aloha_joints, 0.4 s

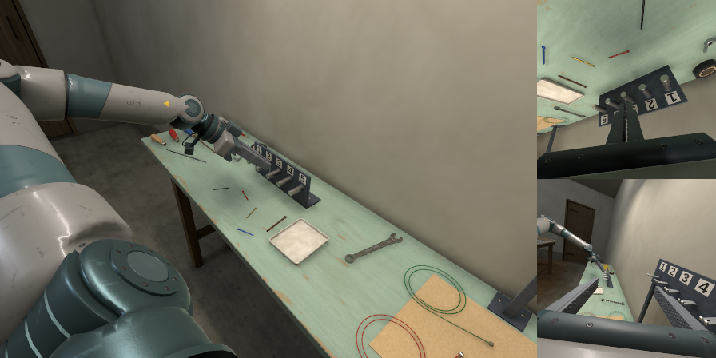R joints 41 39 -5 136 96 -64 172, 487 -107 340, 31 94 -11, 95 -30 12, 128. L joints 40 108 -60 108 -48 27 132, 508 601 106, 68 -29 -68, 41 91 2, 4. Torso joints 619. Camera 107 71 538, 50 64 -59, 79 -62 0
[0.704, 1.882, -1.052, 1.885, -0.829, 0.473, 2.310, 0.03, 0.723, 0.687, -0.087, 2.371, 1.674, -1.118, 3.004, 1.00, 0.619]

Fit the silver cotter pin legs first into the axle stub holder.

[0.321, 1.830, -0.526, 1.834, -1.209, 0.860, 2.758, 0.00, 0.724, 0.687, -0.088, 2.371, 1.675, -1.118, 3.004, 1.00, 0.618]
